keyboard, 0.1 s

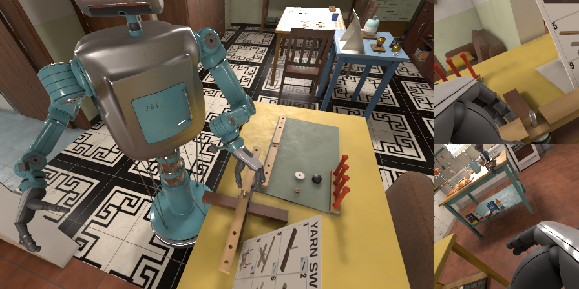R -506 570 269, 85 35 -41, -51 30 -80, 96, tips 15 -12 123, 21 106 124, 4 106 125. L 78 591 412, -10 92 -37, -95 2 31, 28, tips 15 -24 125, 21 -67 126, 4 -67 125. Base. Camera 678, -3 69 72, 100 4 0

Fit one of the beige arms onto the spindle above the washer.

L> d8 r9 w7 z4 thumb 0 2 0 index 0 -2 0 middle 0 -2 0
